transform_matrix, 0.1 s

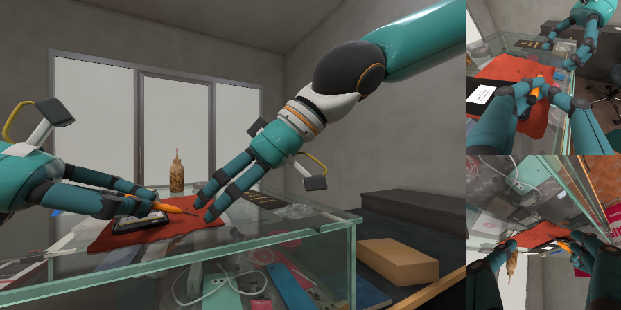R 433 -120 44, 50 49 -71, -70 71 0, 85, tips 0 -51 145, 12 51 147, -12 51 147. L 433 0 46, 25 -88 -41, -97 -26 -4, 0, tips 0 3 143, 12 -6 145, -12 -4 145. Base. Head -22 0. Camera 191 -34 113, 92 -38 0, -38 -92 0
right matrix: -0.506 -0.704 0.499 0.433 -0.501 0.710 0.494 -0.120 -0.702 0.000 -0.712 0.044; gripper: 0.085; thumb: 0.000 -0.051 0.145; index: 0.012 0.051 0.147; middle: -0.012 0.051 0.147
left matrix: 0.070 -0.966 0.249 0.433 -0.402 -0.256 -0.879 0.000 0.913 -0.039 -0.406 0.046; gripper: 0.000; thumb: 0.000 0.003 0.143; index: 0.012 -0.006 0.145; middle: -0.012 -0.004 0.145
base: 0.000 0.000 0.000
head: -0.391 0.001

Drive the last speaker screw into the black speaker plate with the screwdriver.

right thumb: 0.000 -0.052 0.146
left matrix: 0.082 -0.967 0.243 0.434 -0.446 -0.254 -0.858 0.001 0.891 -0.038 -0.451 0.054; thumb: 0.000 0.000 0.142; index: 0.012 -0.003 0.144; middle: -0.012 -0.004 0.144
